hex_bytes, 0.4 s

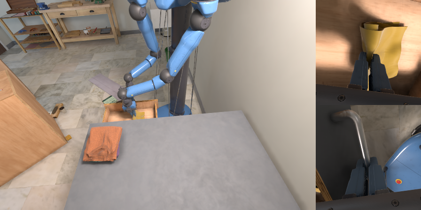R -280 919 881, 2 92 -40, -6 40 92, 10. L -245 886 726, 15 99 1, 99 -15 5, 10. Base. Camera 1643, -5 73 68, 100 6 0

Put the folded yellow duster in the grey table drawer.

800800800800800800FFF7FD7218EC8248097FFF1E800800800
